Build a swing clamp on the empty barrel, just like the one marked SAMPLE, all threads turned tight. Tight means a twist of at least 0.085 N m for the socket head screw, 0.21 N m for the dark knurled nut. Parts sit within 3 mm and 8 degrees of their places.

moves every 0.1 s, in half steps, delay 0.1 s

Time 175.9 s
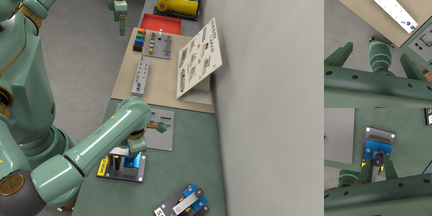C550 R496666332500600500528500404025e447614278 L467632466500600500533500406110e411593511

R500500500500616500500
R498500499499614502500
R498500499499614502500
R498500499499616502500
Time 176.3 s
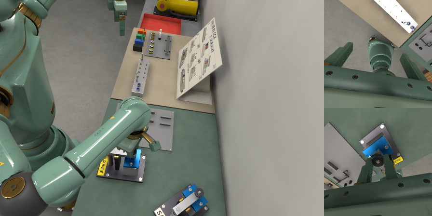C550 R496666332501600501447501415025e447615278 L467632467501600500533500406110e411593511

R498500501500616500500
R498500501500616500500
R498500499499616502500
R500500500499616502500
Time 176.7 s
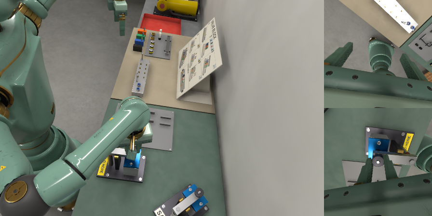C550 R496666332501600501401501484025e447619277 L467632466501600500533500406110e411593511

R499500502499616502500e502506501
R498500501500614500500
R498500501500604500500
R498500499501564502500
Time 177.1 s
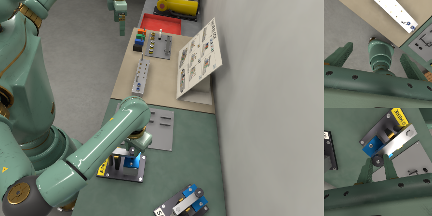C550 R496666332501600500422501563025e448621278 L467632466501600500533500406110e411593511

R500500500501524502500
hold
hold
R498500501500498500511
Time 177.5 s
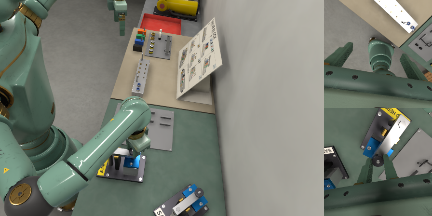C550 R496666332500600500435500576025e448622278 L467631466501600500533500406110e411593511

hold
hold
hold
R500498500500490500500
R500498500500450500500
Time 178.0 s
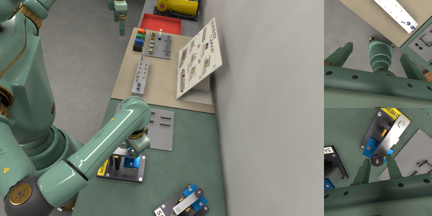C550 R496666332500600500435500576036e448622278 L467632467501600500533500406110e411593511

R500498500502408501500
R498498499502388501500
R498498499501384498500
R498500499501384498500
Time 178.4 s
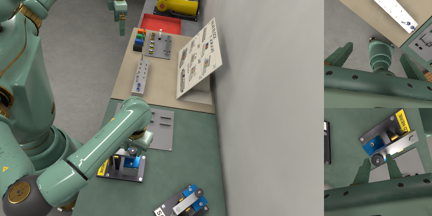C550 R496666332500600501405500530036e448620278 L467632467501600500533500406110e411593511

R500500500500384500500
R500500500500386500500
R500498500500386500500
R498498499500384500500
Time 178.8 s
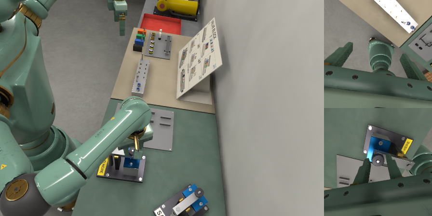C550 R496666332500600500414500448036e447618278 L467632467501600500533500406110e411593511

R498498499500384500500e496484499
R498498499502384499500
R500498500502386501500
R500498500500386500500
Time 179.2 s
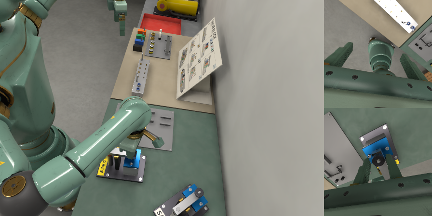C550 R496666332500600500482501402036e447615278 L467632467501600500533500406110e411593511

R500500500500384500500
R498498499501384498500
R498498499501384498500
R498500499500386500500e498484501
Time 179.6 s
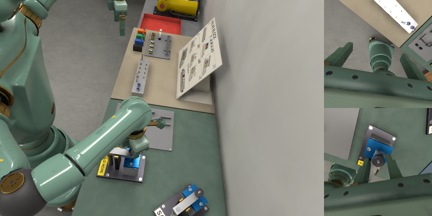C550 R496666332500600500562500421036e447613278 L467632467500600500533500406110e411593511

R500500500500386500500
R500498500502384501500
R498500499502384501500
R500498500500384500500
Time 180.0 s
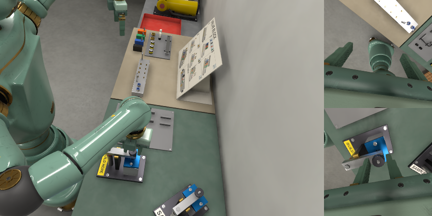C550 R496666332500600501600500494036e446610278 L467632466500600500533500406110e411592511

R498498499500386500500
R498498499500386500500
R500498500500384500500
R500500500500384500500
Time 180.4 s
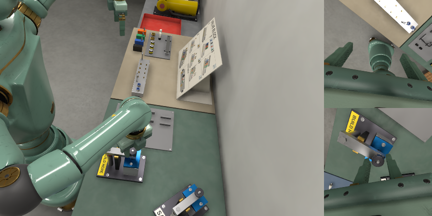C550 R496666332500600501571499570036e446608279 L467632467501600500533500406110e411592511

R498500499500396500500
R498498499500436500500
hold
hold
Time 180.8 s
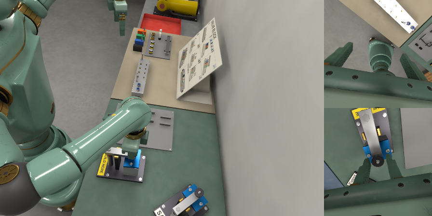C550 R496666332500600500509500600036e446607279 L467632467501600500533500406110e411592511

R500500500500500500464
hold
hold
hold
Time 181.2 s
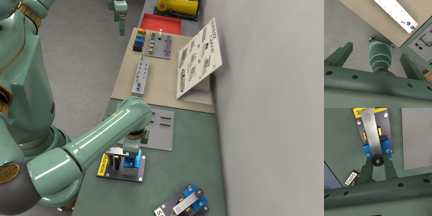C550 R496666332500600500507500600025e446607279 L467632467501600500533500406110e411592511

hold
R498500499500528500500
R498500499500572500500
R498500499500600500500e500502500
R498500499500608500500
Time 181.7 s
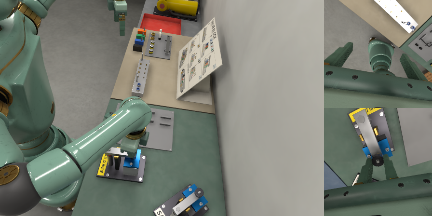C550 R496666332500600501531499595025e446608279 L467632467501600500533500406110e411592511

R498500499499608502500
R498500499499610502500
R498500499499610502500
R498500501500610500500
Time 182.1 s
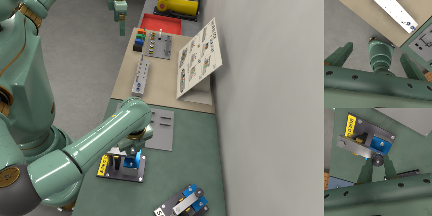C550 R496666332500600501590499544025e446609278 L467631467501600500533500406110e411593511

R498500501500608500500
R498500501499608502500
R500500500499610502500
R500500500500610500500
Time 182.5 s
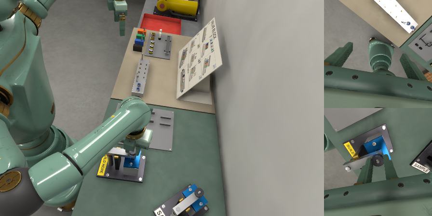C550 R496666332501600500594499467025e446611278 L467632466501600500533500406110e411593511

R498500499500610500500e501506498
R498500499500608500500
R499500502500600500500
R499500502500586500500
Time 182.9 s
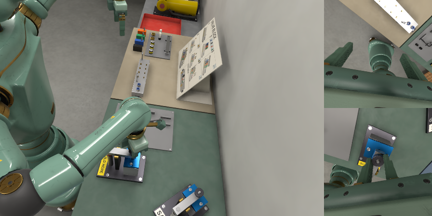C550 R496666332501600500542500409025e446613278 L467632466501600500533500406110e411593511

R499500502500574500500
R498500499500570500500
R498500499500572500500
R498500499500572500500
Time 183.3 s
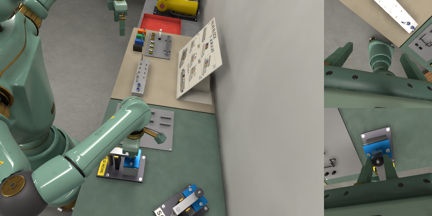C550 R496666332501600500485500401025e447615278 L467631466501600500533500406110e411593511

R500500500500570500500
R500500500499570502500e500498500
R499500502499572502500
R498500501500572500500
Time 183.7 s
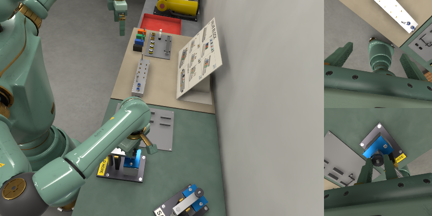C550 R496666332501600501438501422025e447616278 L467632466501600500533500406110e411593511

R498500501500560500500
R500498500500492500500
hold
hold
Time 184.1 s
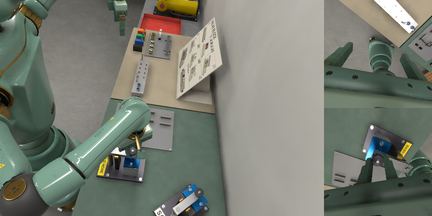C550 R496666332500600500418501443026e447617278 L467632466501600500533500406110e411593511

hold
hold
R498500499500540500500
R498500499498584499500
R499500502500606500500
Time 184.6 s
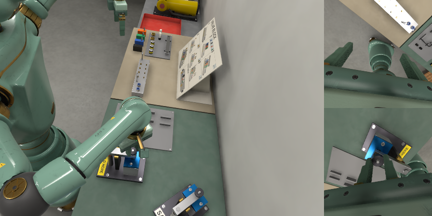C550 R496666332500600500416500446026e447617278 L467631467501600500533500406110e411593511

R499500502500602500500
R498500499500566500500
R498500499500526500500
hold
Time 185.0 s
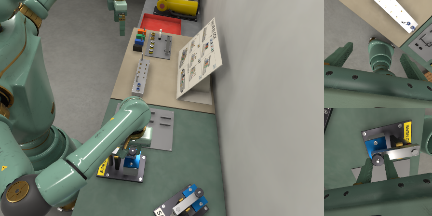C550 R496666332501600500400501509027e448619278 L467632467501600500533500406110e411593511

hold
hold
hold
R500500500500498500515
hold
